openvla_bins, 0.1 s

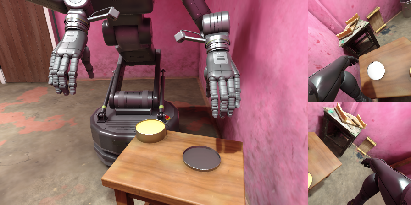R -196 -53 553, 4 91 40, -9 40 -91, 96, tips 15 -20 118, 21 114 119, 4 115 120, -13 116 116, -28 114 96. L 159 3 551, 4 92 38, 8 -39 92, 96, tips 15 18 119, 21 -112 121, 4 -112 122, -13 -114 118, -28 -110 98. Camera 774, -5 -92 -40

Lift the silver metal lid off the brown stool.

128 128 128 128 128 128 255 128 128 128 128 128 128 128 128 128 128 128 128 128 128 128 123 145 126 127 127 128 255 128 128 128 128 128 128 128 128 128 128 128 128 128 128 128
